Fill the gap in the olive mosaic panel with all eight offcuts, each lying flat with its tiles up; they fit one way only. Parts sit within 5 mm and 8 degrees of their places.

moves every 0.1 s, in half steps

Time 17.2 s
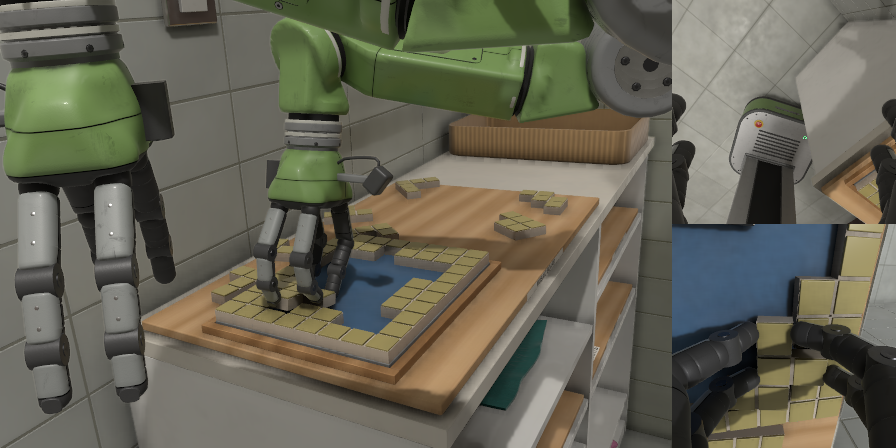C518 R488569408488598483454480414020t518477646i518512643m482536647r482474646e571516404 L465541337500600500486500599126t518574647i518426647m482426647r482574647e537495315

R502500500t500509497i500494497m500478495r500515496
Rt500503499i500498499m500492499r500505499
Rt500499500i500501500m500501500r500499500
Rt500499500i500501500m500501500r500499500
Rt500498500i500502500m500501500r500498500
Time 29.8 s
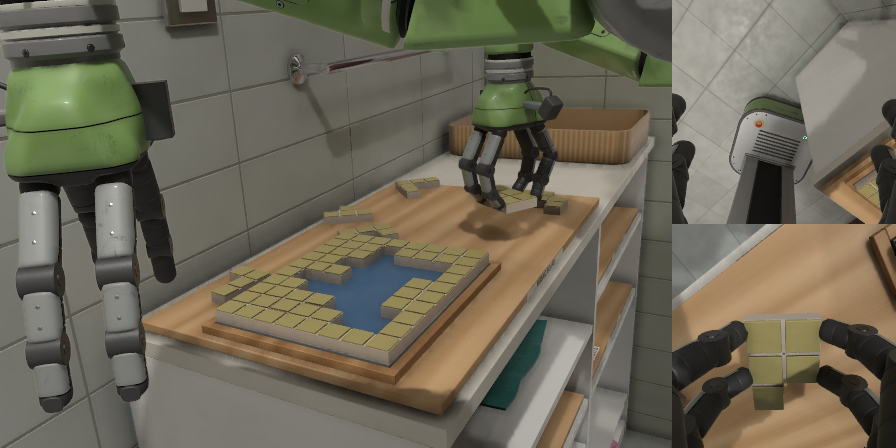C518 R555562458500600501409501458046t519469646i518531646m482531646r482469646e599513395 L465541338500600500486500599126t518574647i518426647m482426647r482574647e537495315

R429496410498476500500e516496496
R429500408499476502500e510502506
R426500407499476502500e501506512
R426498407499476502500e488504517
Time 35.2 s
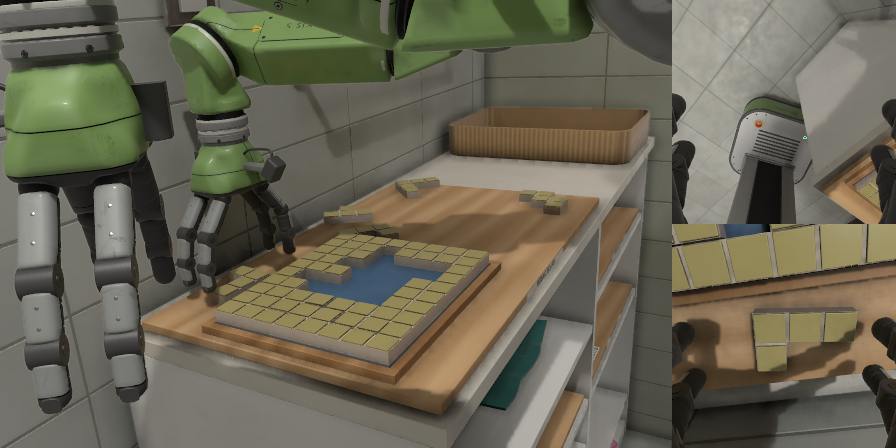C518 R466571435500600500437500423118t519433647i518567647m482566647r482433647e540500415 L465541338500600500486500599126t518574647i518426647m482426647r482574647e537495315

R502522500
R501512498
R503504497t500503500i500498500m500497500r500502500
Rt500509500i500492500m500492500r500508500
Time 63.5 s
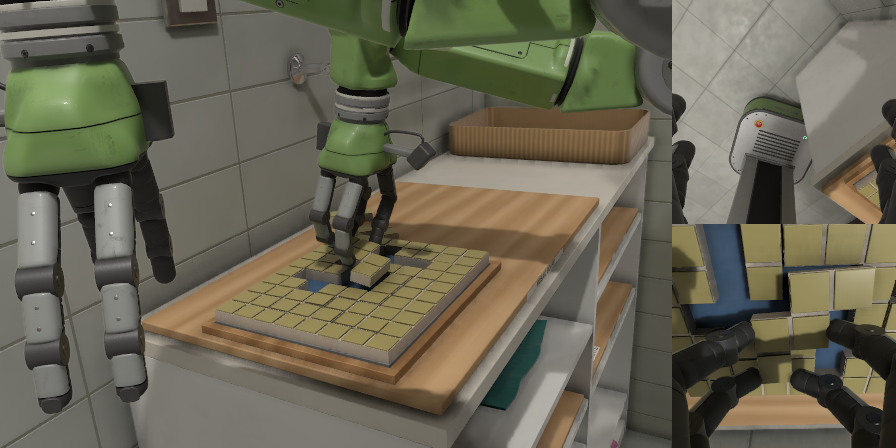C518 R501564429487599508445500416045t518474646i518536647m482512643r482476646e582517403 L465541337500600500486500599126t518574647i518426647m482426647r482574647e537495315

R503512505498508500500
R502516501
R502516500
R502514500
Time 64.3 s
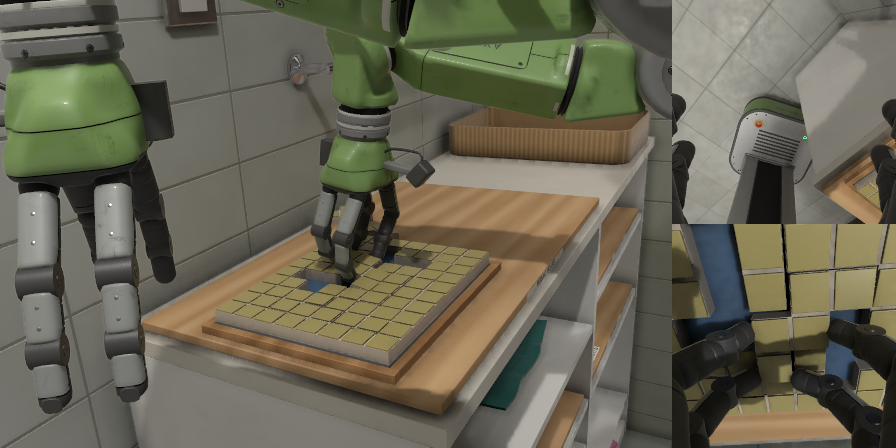C518 R501569430487599508442499418046t518474646i518536647m482512643r482476646e583518403 L465541337500600500486500599126t518574647i518426647m482426647r482574647e537495315

Rt500499500i500501500m500501500r500499500
Rt500498500i500501500m500502500r500498500
Rt500498500i500501500m500502500r500498500
Rt500494500i500505500m500508501r500493500
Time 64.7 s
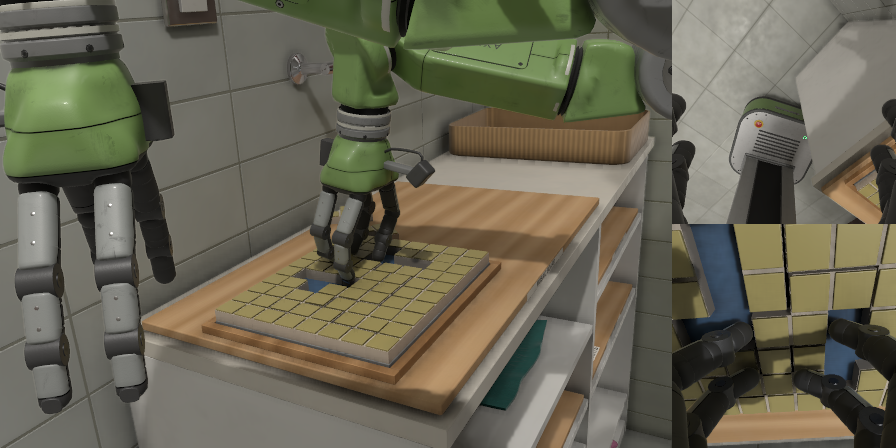C518 R501569430487599508442499418051t518472646i518538647m482514643r482474646e583518403 L465541337500600500486500599126t518574647i518426647m482426647r482574647e537495315

Rt500489500i500510500m500522503r500486500
Rt500486500i500513500m500526503r500483500
Ri500508500m500521502r500484500
Ri500503500m500512501r500487500
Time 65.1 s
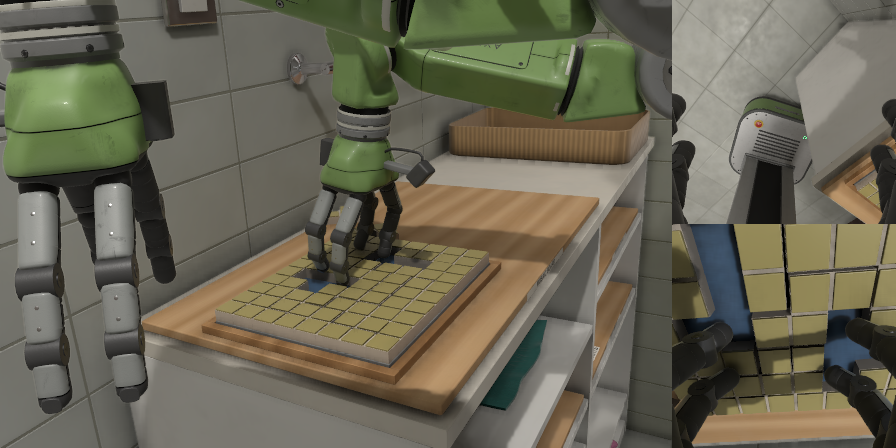C518 R501569430487599508442499418076t518457647i518550647m482539646r482456646e583518403 L465541337500600500486500599126t518574647i518426647m482426647r482574647e537495315

Ri500498500r500491500
R502496500t500503500m500496500r500501500
R503482503500498500500t500509500i500493500m500489500r500512501
R503468514500494500500t500512500i500489500m500488500
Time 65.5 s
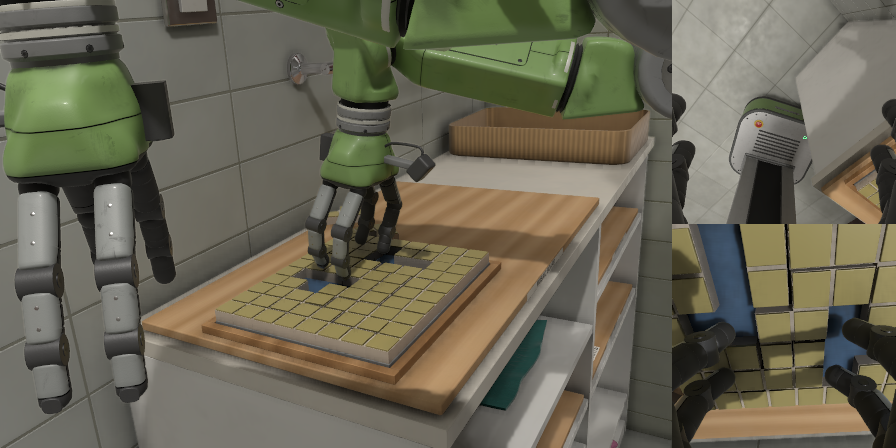C518 R501568430487599508443499418071t518460647i518547647m482538647r482455646e583517403 L465541338500600500486500599126t518574647i518426647m482426647r482574647e537495315

R509468547500486498500t500512500i500488500m500488500r500512500
R515478581499478496500t500512500i500488500m500495500r500512500
R519488603501472494500t500505500i500488500m500495500r500512500
R519496613501468494500t500504500i500488500m500496500r500505500
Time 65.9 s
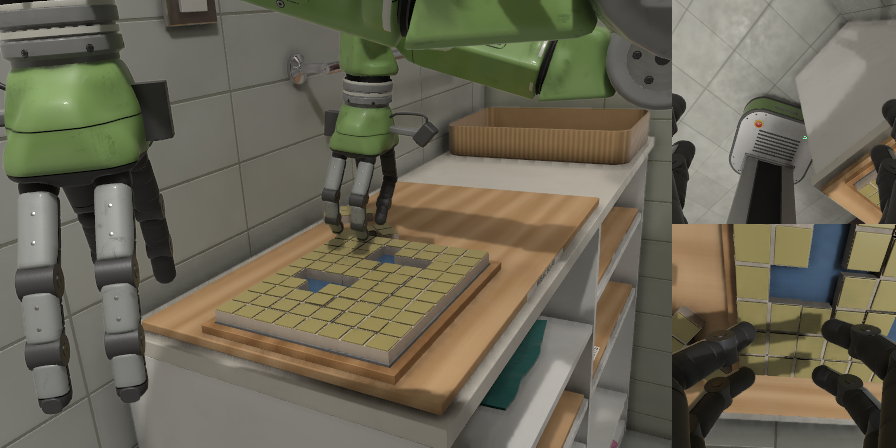C518 R504563449489599505459500409042t518474647i518532647m482528647r482472647e579515408 L465541337500600500486500599126t518574647i518426647m482426647r482574647e537495315

R520498617501466496500i500495500r500506500
R522498618503466495500i500494500
R522498616505468495500t500504499i500495498m500494498r500507498
R521500612503470495500t500501500i500497500m500499500r500501500
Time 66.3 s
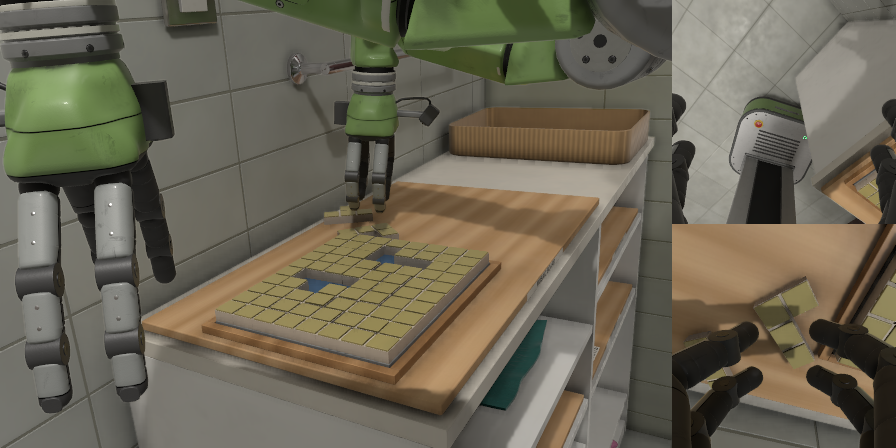C518 R509563474491600503482501402031t518477646i518524646m482523646r482477646e572511419 L465541338500600500486500599126t518574647i518426647m482426647r482574647e537495315

R519504604503472495500i500499500
R518508590505474495500
R511514563503480497500
R507518537504486499500
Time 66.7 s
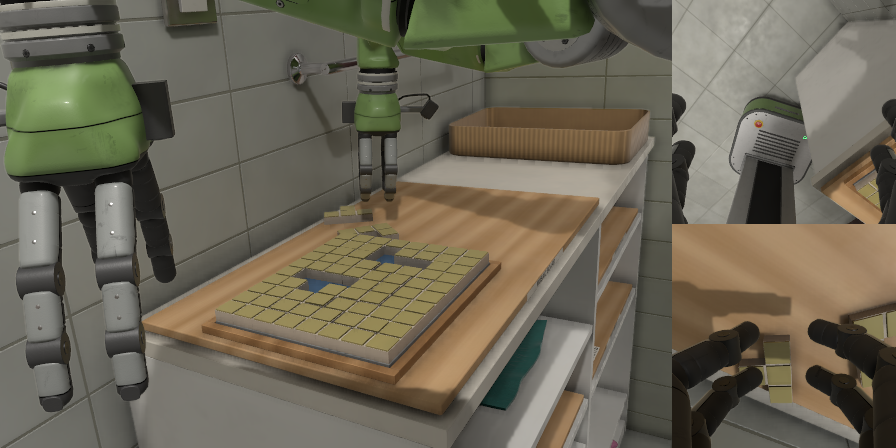C518 R512566492494600502499502400032t518476647i518524647m482524647r482476647e567506431 L465541338500600500486500599126t518574647i518426647m482426647r482574647e537495315

R506512515
R502502501502498500500
hold
hold
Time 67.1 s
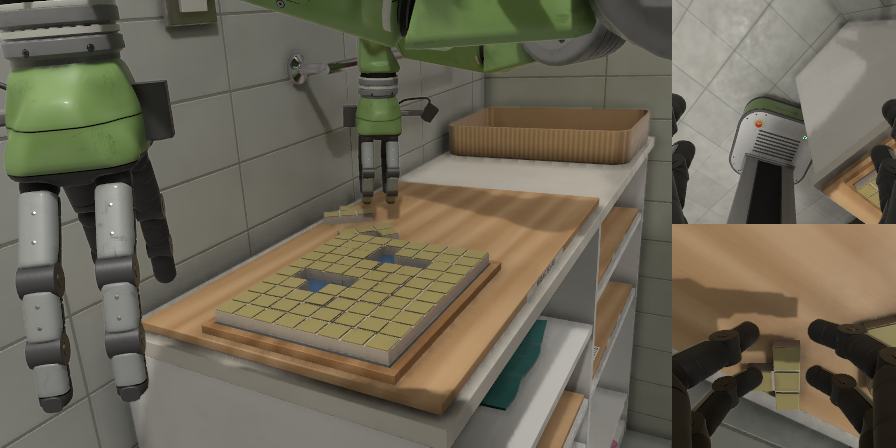C518 R512567493494600503502503400032t518476647i518524647m482524647r482476647e567506433 L465541338500600500486500599126t518574647i518426647m482426647r482574647e537495315

R501514496
R501528496500502500500
R501532498
R501526498t500503500i500497500m500497500r500503500
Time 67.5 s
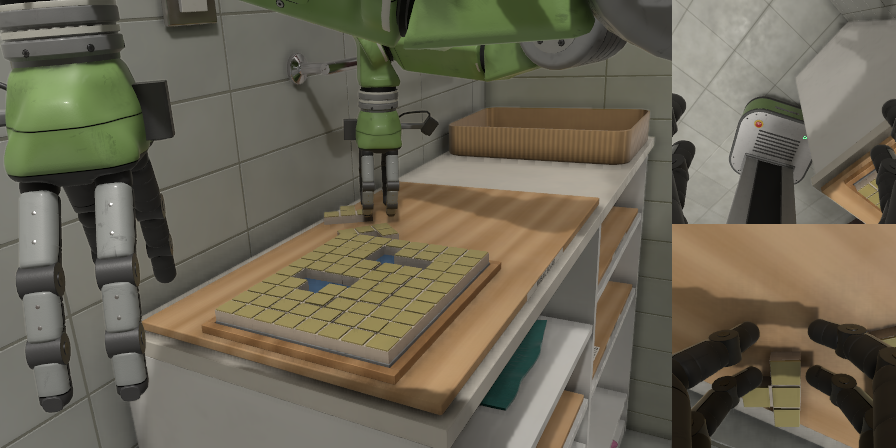C518 R512572493494600503501503400032t518476647i518524647m482524647r482476647e567507433 L465541338500600500486500599126t518574647i518426647m482426647r482574647e537495315

R501514498t500505500i500495500m500495500r500505500
R501502498i500495500m500495500r500505500
Rt500505500i500495500m500495500r500505500
Rt500505500i500495500m500495500r500505500
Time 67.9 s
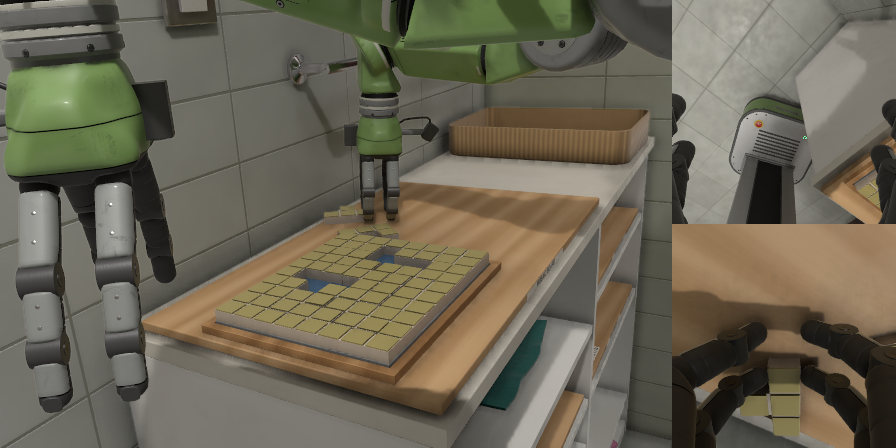C518 R512574493494600503501503400020t518482647i518519647m482519647r482480647e567507432 L465541338500600500486500599126t518574647i518426647m482426647r482574647e537495315

Rt501500500i500499500m500498500r500502500
Rt500503499i500495498m500493498r500507498
Rt500507497i500488495m500486494r500515494
Rt500513494i500481491m500478490r500522490
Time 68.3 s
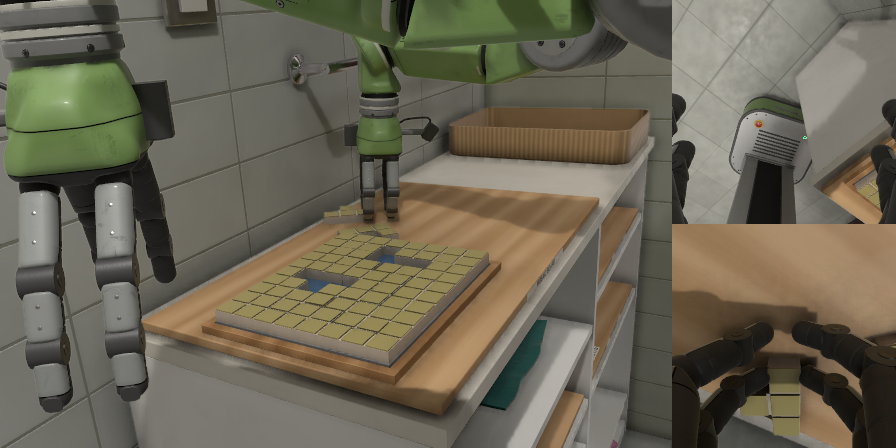C518 R512574493494600503501503400006t518488645i518510644m482518647r482482647e567507432 L465541338500600500486500599126t518574647i518426647m482426647r482574647e537495315

Ri500484493r500522490
Rt500506497i500491496
Rt500501499i500498499m500483493r500517493
Rt500494503i500508504m500493498r500507498
Rt500492503i500511504m500496499r500504499
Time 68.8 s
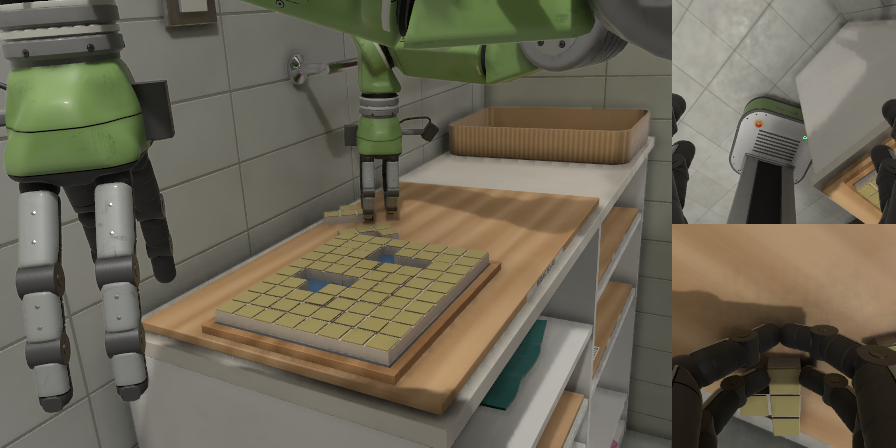C518 R512574493494600503501503400000t518492643i518504641m482517646r482482646e567507432 L465541338500600500486500599126t518574647i518426647m482426647r482574647e537495315

Rt500494503i500509504
Rt500502499i500498499m500488496r500512496
Rt500510496i500487494m500480492r500520492
Rt500511495i500485493m500478491r500522491
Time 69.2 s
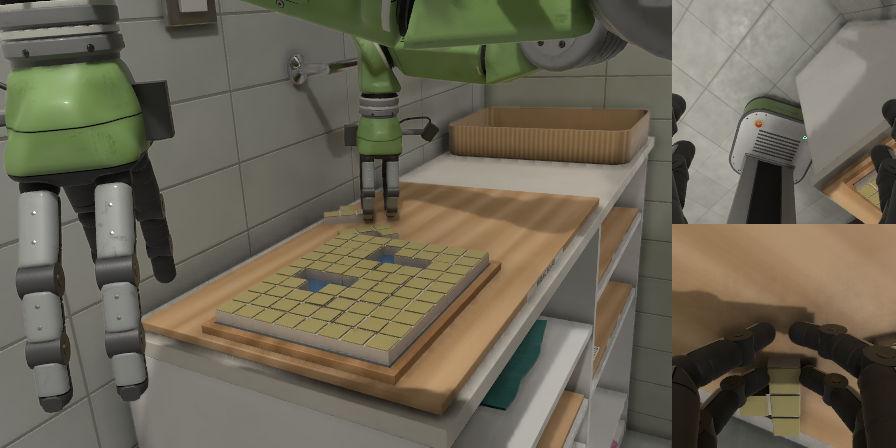C518 R512574493494600503501503400003t518489644i518509643m482518647r482482647e567507432 L465541338500600500486500599126t518574647i518426647m482426647r482574647e537495315

hold
Rt500501499i500498499m500483493r500517493
R503498497502498500500t500494502i500507503m500493497r500507497
R512498497502488500500t500492503i500510504m500496499r500504499
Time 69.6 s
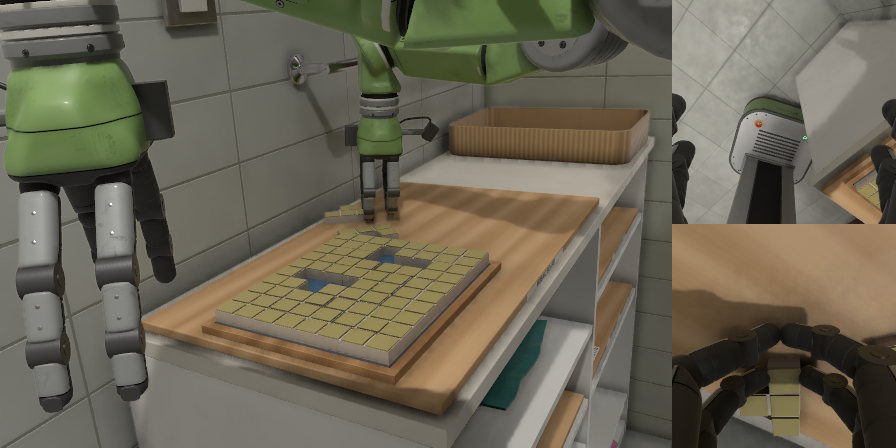C518 R513575493494600504503504400001t518489644i518507642m482518646r482481646e567507432 L465541338500600500486500599126t518574647i518426647m482426647r482574647e537495315

R521498495500474500500
R532496494500462500500t500502500i500498500m500488496r500512496
R538496495500456500500t500510496i500487495m500480492r500521492
R538498495500454500500t500511495i500485493m500479490r500522490
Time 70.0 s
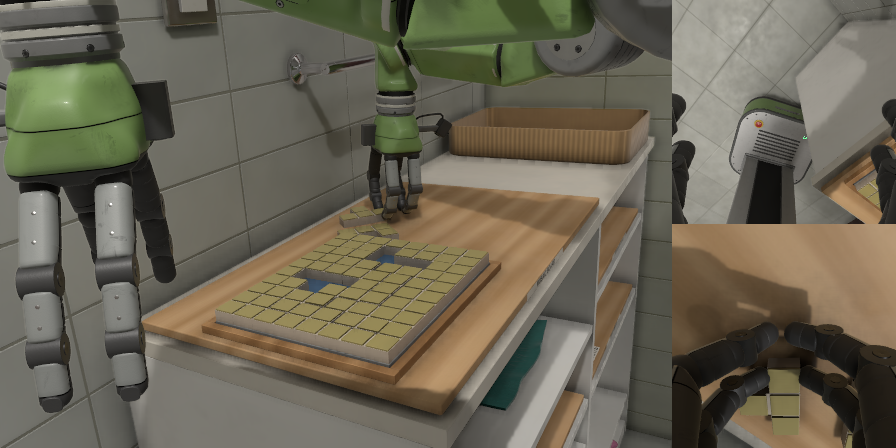C518 R519574492493600502531504405000t518491643i518506642m482517646r482482646e571509430 L465541338500600500486500599126t518574647i518426647m482426647r482574647e537495315

R534500494500454500500m500479491r500522491
R528498495500460500500t500501500i500498499m500483493r500517493
R521498495500468500500t500494503i500508503m500493498r500507498
R513498495500482500500t500492503i500511504m500496499r500504499
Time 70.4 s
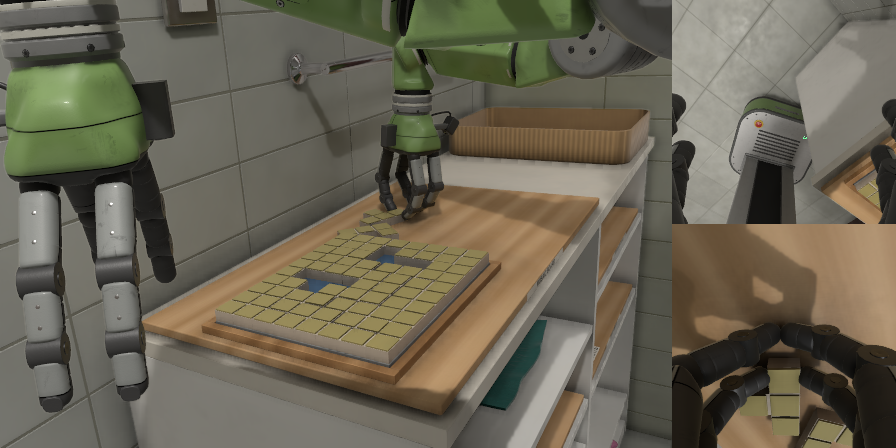C518 R524574492493600500554504416000t518491643i518506642m482517646r482482646e574510429 L465541338500600500486500599126t518574647i518426647m482426647r482574647e537495315

R505498497t500494502i500509503m500496499
Rt500495501i500507502m500498499r500502499
Rt500493501i500508502m500503500r500498500
Rt500491501i500510502m500506500r500495500
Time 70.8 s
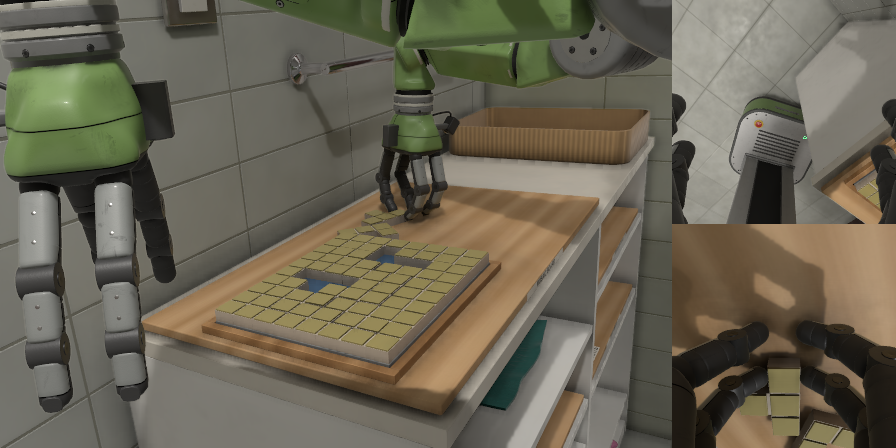C518 R525574491493600500556504417020t518481646i518518646m482520647r482480647e574510429 L465541338500600500486500599126t518574647i518426647m482426647r482574647e537495315

Rm500506500r500495500
hold
Rm500502500
hold
R501496498t500497500i500503500m500502500r500498500
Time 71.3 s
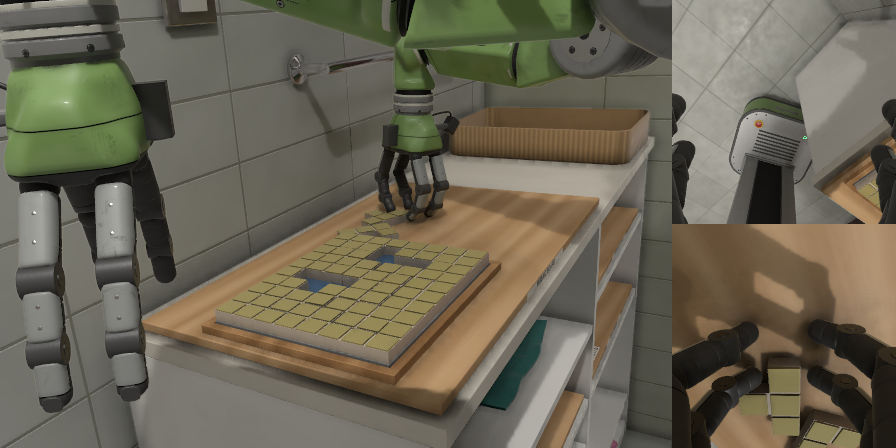C518 R525574491493600500556504417032t518476646i518524647m482524647r482475647e574510429 L465541338500600500486500599126t518574647i518426647m482426647r482574647e537495315

R501484498t500492500i500509500m500508500r500492500
R500470498t500487500i500514500m500513500r500487500
R482466492501500494500t500487500i500514500m500514500r500486500
R461472485501500487500t500491500
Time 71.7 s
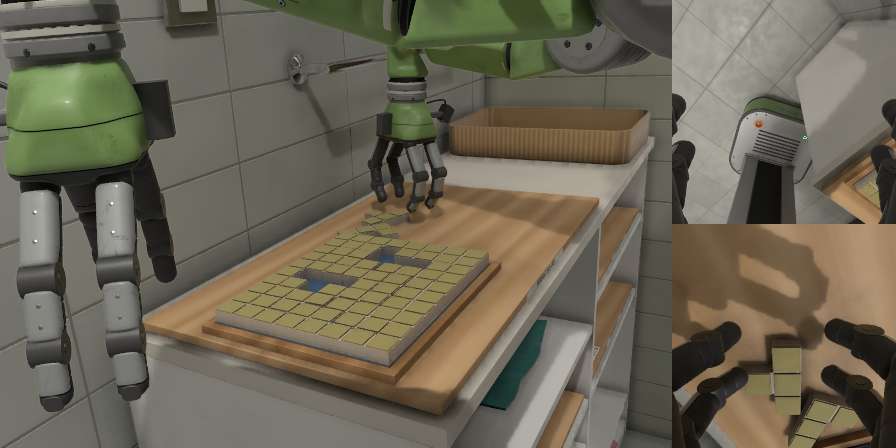C518 R522569490496600500556502417059t518462647i518537647m482537647r482463647e573508429 L465541338500600500486500599126t518574647i518426647m482426647r482574647e537495315

R457482484500500490500
R466492486499500494500
R482496492
hold
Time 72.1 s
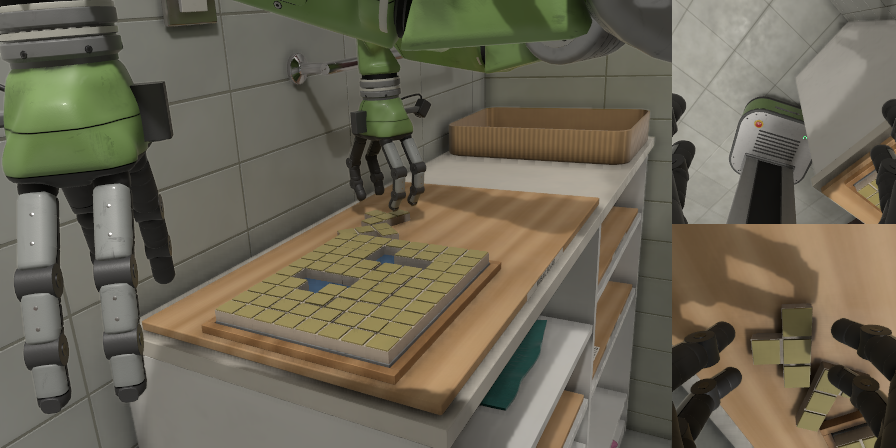C518 R515568489500600500556500417064t518460647i518540647m482540647r482460647e567505431 L465541338500600500486500599126t518574647i518426647m482426647r482574647e537495315

hold
hold
hold
R501498498
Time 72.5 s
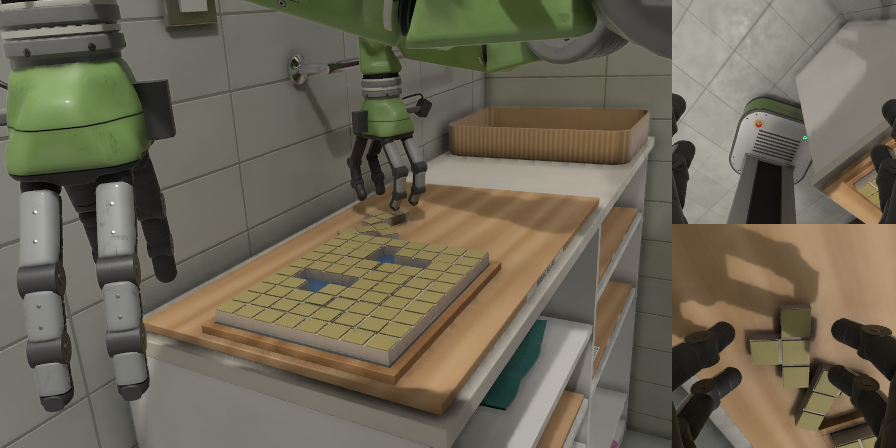C518 R516568489500600500556500417064t518460647i518540647m482540647r482460647e567505431 L465541338500600500486500599126t518574647i518426647m482426647r482574647e537495315

R501506498
R501518498
R502526500
R502526500
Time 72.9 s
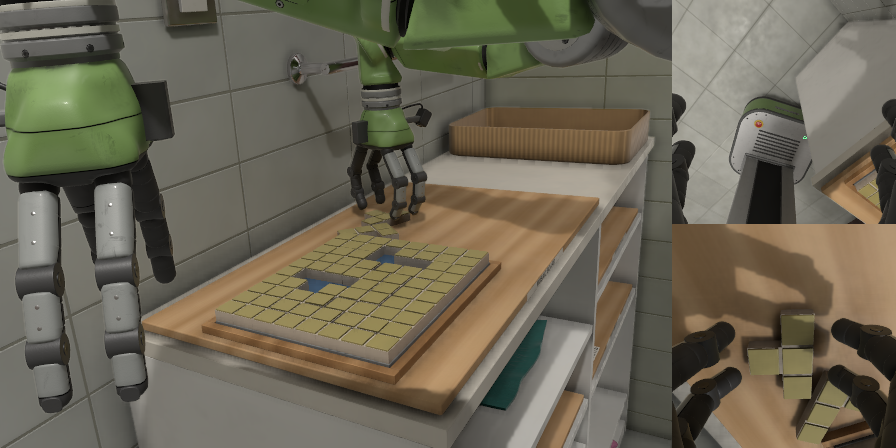C518 R515572489500600499556499417064t518460647i518540647m482540647r482460647e567506431 L465541338500600500486500599126t518574647i518426647m482426647r482574647e537495315

R501518498
R501506498
Rt500506500i500494500m500494500r500506500
Rt500511500i500489500m500489500r500511500
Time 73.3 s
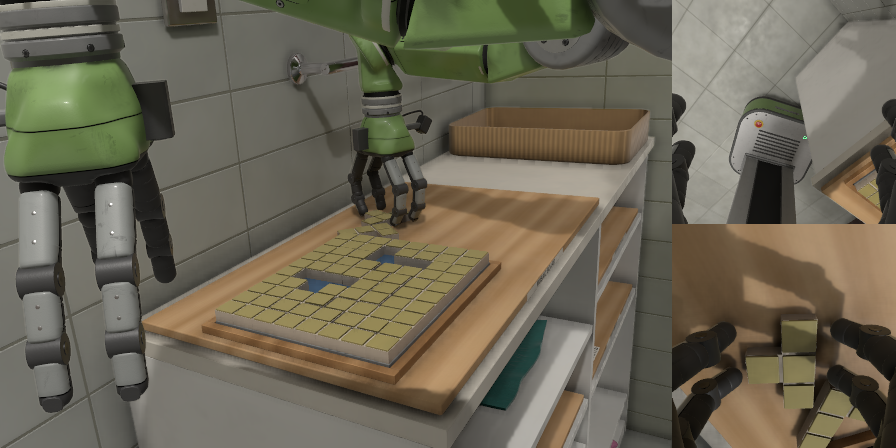C518 R515574489500600500556500417063t518461647i518539647m482540647r482460647e567507431 L465541338500600500486500599126t518574647i518426647m482426647r482574647e537495315

Rt500512500i500488500m500488500r500512500
Rt500512500i500488500m500488500r500512500
Rt500512500i500491500m500500499r500500499
Rt500512500i500501499m500501499r500500499
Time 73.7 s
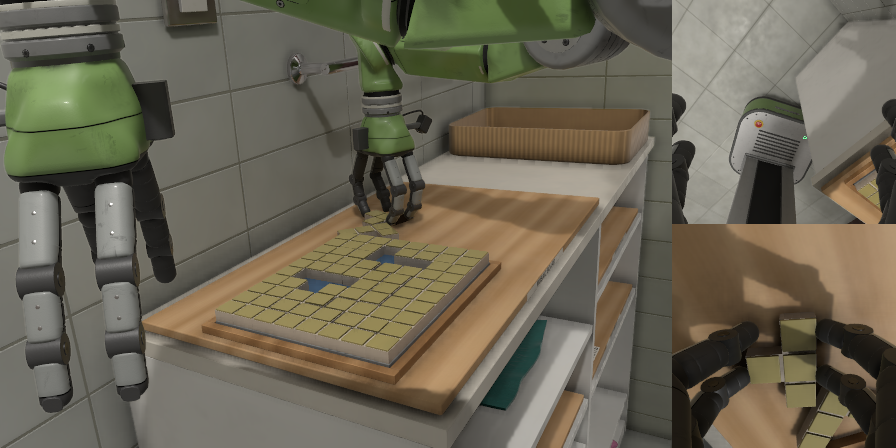C518 R515574489500600500556500417034t518478647i518528648m482531647r482466647e567507431 L465541338500600500486500599126t518574647i518426647m482426647r482574647e537495315

R501500498502498500500t500500499i500495499m500495499r500506499
Rt500501498i500489497m500487498r500515497
R501498498500500500500t500505496i500480494m500480495r500522495
Rt500511496i500477492m500476493r500527493
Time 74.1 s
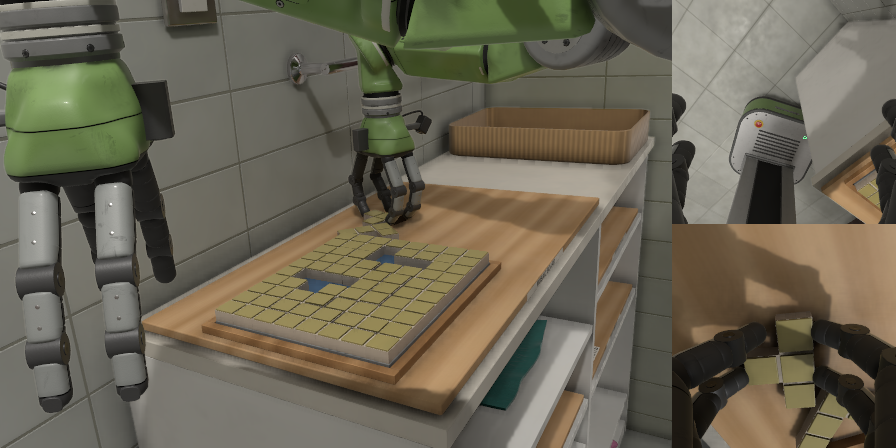C518 R515574489500600500557500418028t518481645i518526646m482528646r482466647e567507431 L465541338500600500486500599126t518574647i518426647m482426647r482574647e537495315

hold
Rt500504499
Rr500529492
Ri500482494
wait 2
R503490497
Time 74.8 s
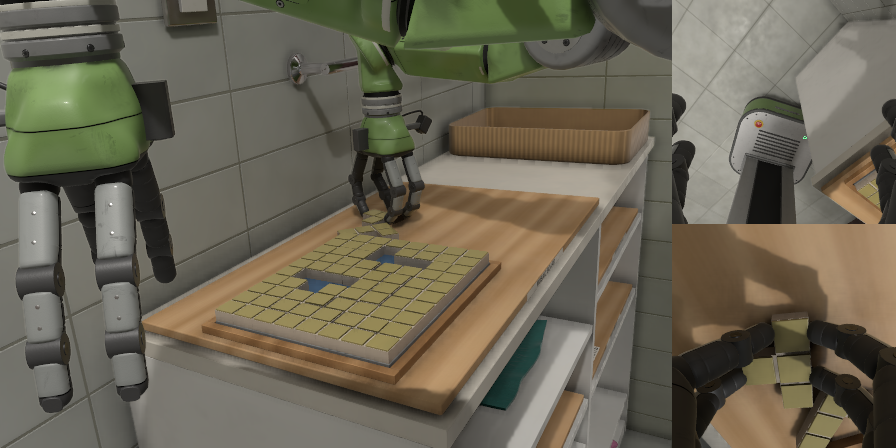C518 R515574489500600500557500418020t518487643i518523645m482526646r482464647e567507431 L465541338500600500486500599126t518574647i518426647m482426647r482574647e537495315

R501474498
R499456494500494500500m500481494
R496444484500480500500
R489450464500464500500
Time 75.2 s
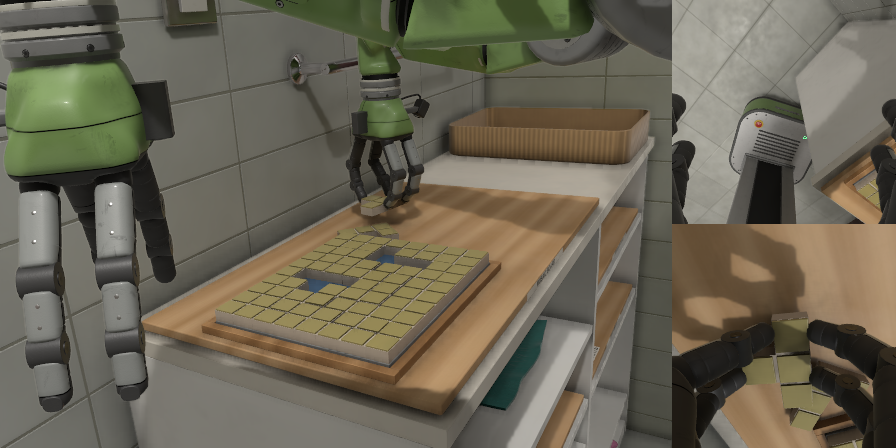C518 R515566487500600500562500422020t518487643i518523645m482526646r482464647e568505430 L465541338500600500486500599126t518574647i518426647m482426647r482574647e537495315

R478466442500446500500
R472480427500436500500
R470490419500434500500
R469498415500432500500e500494465 Le498502500
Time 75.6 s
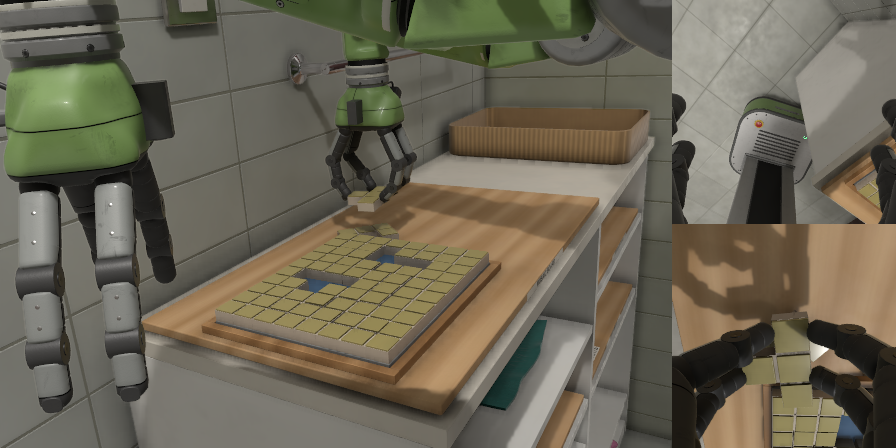C518 R509561473500600501590500456020t518487643i518523645m482526646r482464647e568505422 L465541338500600500486500599126t518574647i518426647m482426647r482574647e537495315

R467500415500432500500
R468498417498434500500
R469498415498432500500
R469498415500432500500
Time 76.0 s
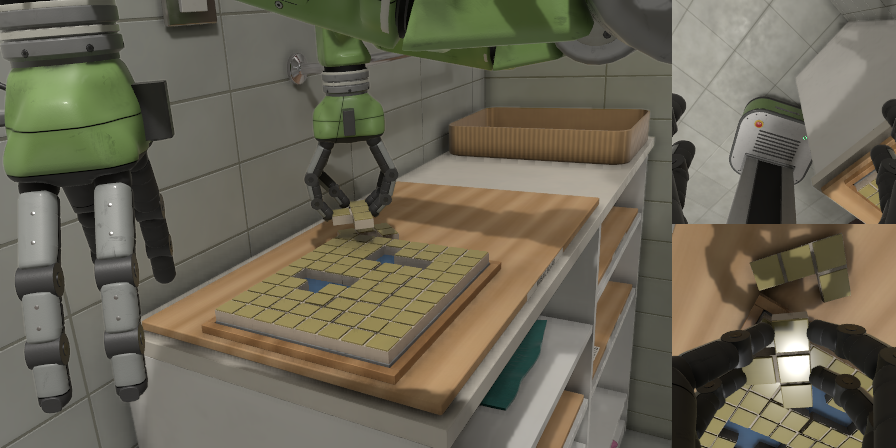C518 R501561455500600500600500506020t518487643i518523645m482526646r482464647e568504415 L465541338500600500486500599126t518574647i518426647m482426647r482574647e537495315

R469498415500434500500
R467498413498436500500
R466500411498438500500
R467504415498438500500
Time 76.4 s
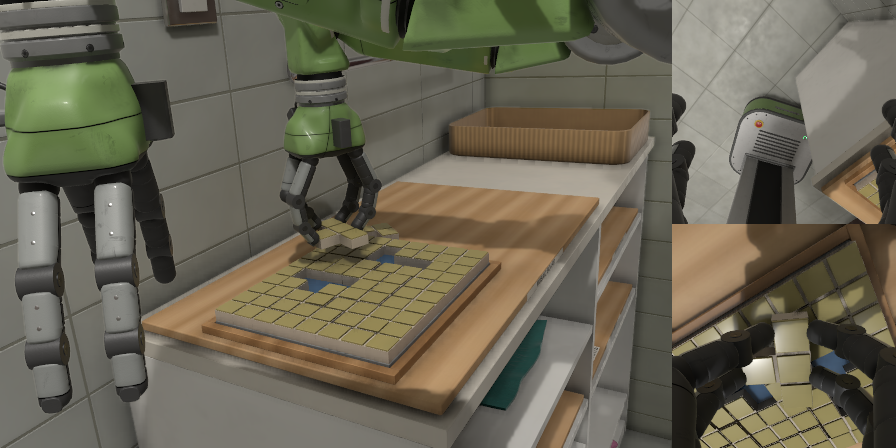C518 R494562436500600501585500553020t518487643i518523645m482526646r482464647e567504409 L465541338500600500486500599126t518574647i518426647m482426647r482574647e537495315

R471508421500438500500
R476514436500446500500
R485522456498460500500
R492518477498478500500
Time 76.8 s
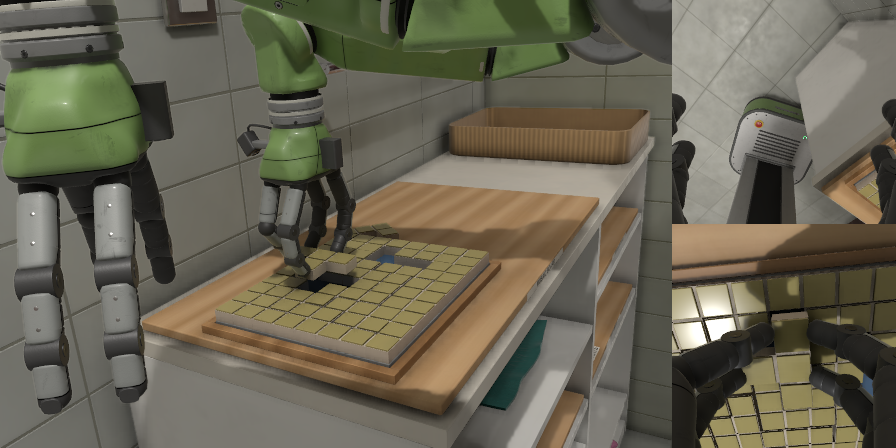C518 R488564423500600501560499580020t518487643i518523645m482526646r482464647e564504406 L465541337500600500486500599126t518574647i518426647m482426647r482574647e537495315

hold
R504500499499498502500
hold
hold
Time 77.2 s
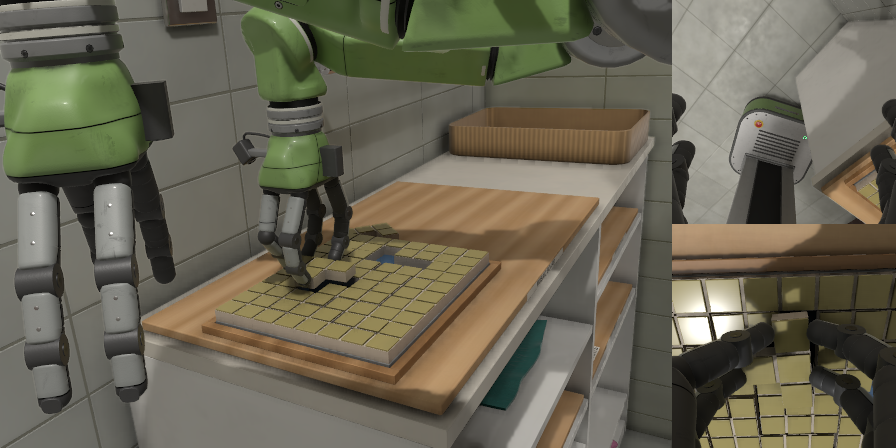C518 R488566421500600500554500584020t518487643i518523645m482526646r482464647e564504406 L465541338500600500486500599126t518574647i518426647m482426647r482574647e537495315

R502500501500506498500
R505502503498512499500
R507502502
R509502502500504500500
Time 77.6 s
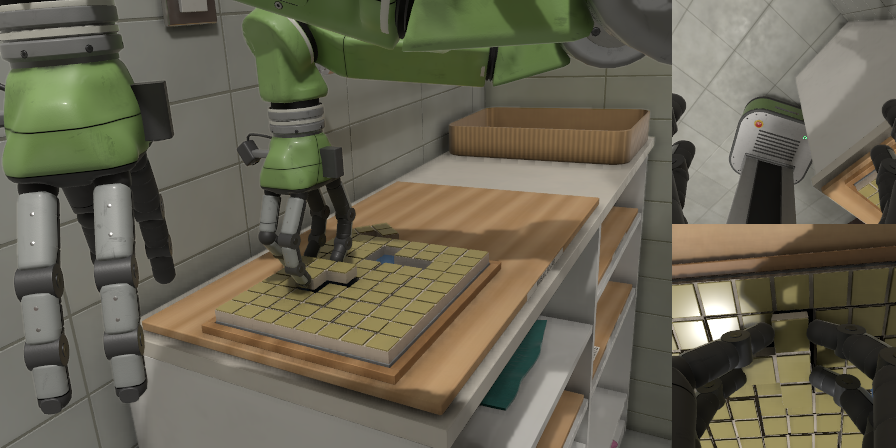C518 R488567421500600499559501581020t518487643i518523645m482526646r482464647e564504406 L465541337500600500486500599126t518574647i518426647m482426647r482574647e537495315

R506506501
R502508501
R502504500
Ri500487496m500485496r500522495
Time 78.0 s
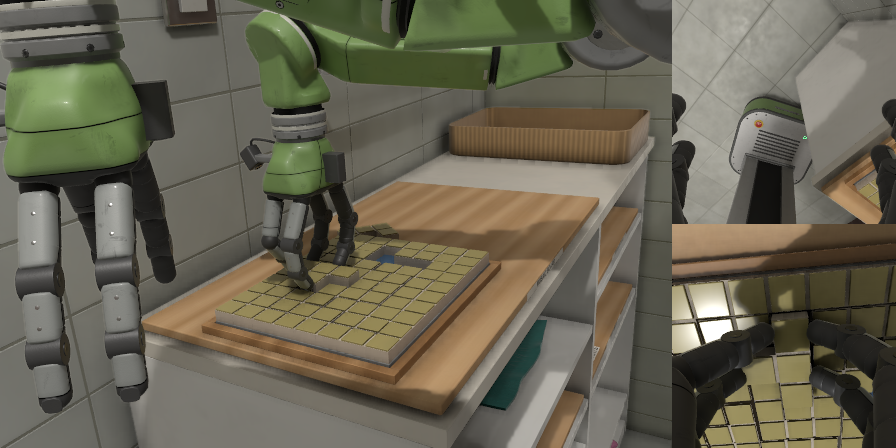C518 R489568422500600499559501581020t518487643i518523645m482526646r482464647e564505406 L465541337500600500486500599126t518574647i518426647m482426647r482574647e537495315

Rt500501500i500495499m500495499r500508499
Rt500499500i500501500m500501500r500499500
R502498500t500499500i500501500r500499500
Rt500498500i500502500m500502500r500499500
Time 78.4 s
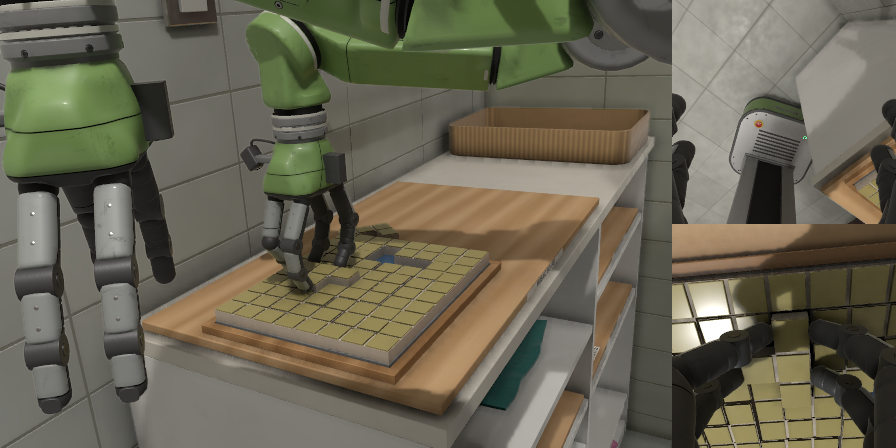C518 R489568422500600499559501581022t518486643i518524646m482527646r482462647e565505406 L465541337500600500486500599126t518574647i518426647m482426647r482574647e537495315

Rt500497500i500502500m500502500r500499500
Rt500491501i500506500m500506500r500495500
Rt500482502i500512500m500511500r500490499
Rt500477502i500516500m500515500r500486499
